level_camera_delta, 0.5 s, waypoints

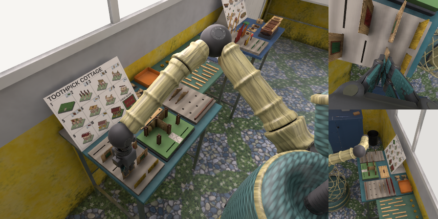R -130 823 437, 0 100 0, 80 0 -61, 3. Camera 890, 2 72 69, 100 -3 0

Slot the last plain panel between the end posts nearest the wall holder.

R512415523500517500497
